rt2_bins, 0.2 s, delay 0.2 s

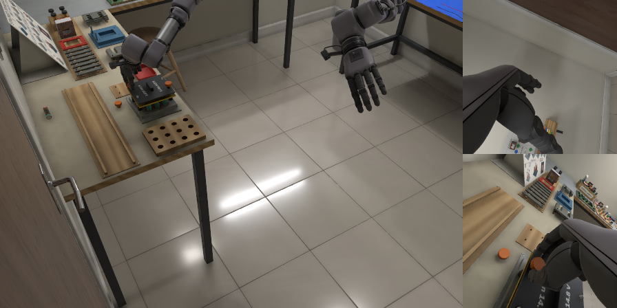R 310 -496 900, 1 0 -100, -68 -74 -1, 19, tips 16 30 124, 22 64 125, 5 64 125, -12 43 56, -28 40 51. L 481 332 1119, 34 53 -78, -92 2 -39, 96, tips 15 12 123, 26 -105 124, 5 -106 125, -16 -106 122, -40 -102 103. Base. Camera 1427 305 1778, -68 -25 -69, -33 95 -2

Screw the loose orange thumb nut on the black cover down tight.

0 128 128 128 128 129 106 243 128 128 128 128 128 128 128 128 128 128 128 128 128 128 128 128 128 128 128 128 128 0 128 128 128 128 128 128 128 128 128 128 128 128 128 128 128 128 128 128
